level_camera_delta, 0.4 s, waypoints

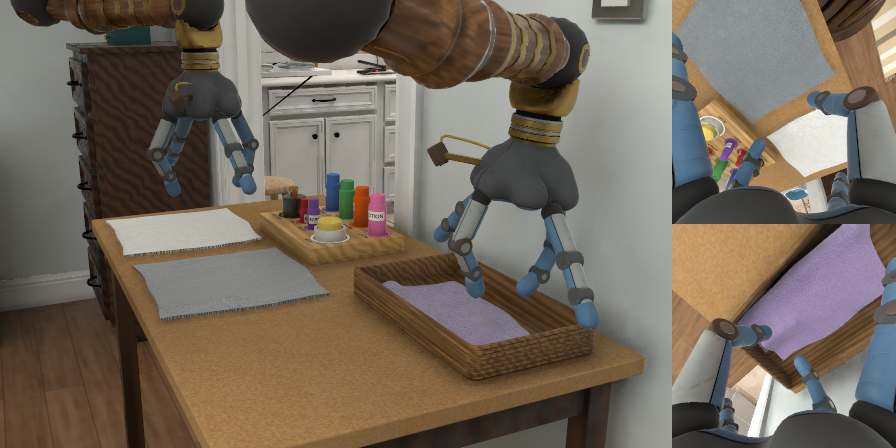R 205 324 875, -15 99 -1, 90 14 42, 54, tips 0 -37 179, 146 0 157, 0 37 179, -146 0 157. L -215 266 1208, 0 100 0, -82 0 -58, 95, tips 0 57 179, 146 0 157, 0 -57 179, -144 0 159. Base. Camera 408, 0 27 96, 100 0 0

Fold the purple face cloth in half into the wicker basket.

R498552499500500500499t500500501i500500500m500500500r500500500 L500500500500500500501t500499500m500501500r497500498 B500500500
